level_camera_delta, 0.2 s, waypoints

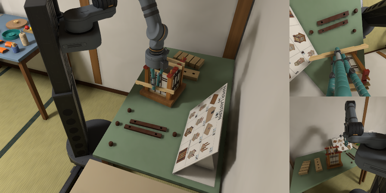R 55 766 893, 0 100 -1, -99 0 -11, 16. Base. Camera 999, 0 69 73, 100 0 0

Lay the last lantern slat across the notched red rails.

R514467557501505500484
